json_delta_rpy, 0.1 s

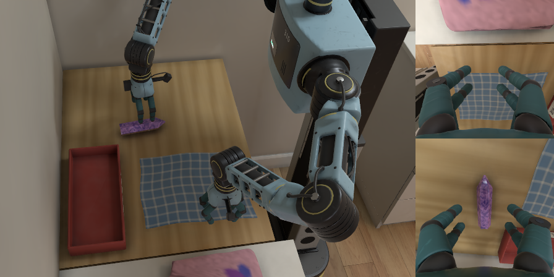R 467 -152 102, 0 0 -100, -14 99 0, 76, tips 19 -46 131, 19 46 131, -19 46 131, -19 -46 131. L 292 256 100, 0 0 -100, 100 -2 0, 45, tips 19 31 131, 19 -31 131, -19 -31 131, -19 31 131. Base. Camera 506 927 1230, -15 -63 -76, -98 17 5

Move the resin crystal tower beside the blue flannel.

{"right": {"position": {"x": 0.9, "y": -0.1, "z": -0.5}}, "left": {"position": {"x": 0.8, "y": -0.1, "z": -0.2}}, "base": {"forward": 4.5, "left": -0.3, "turn_left": 0.0}}
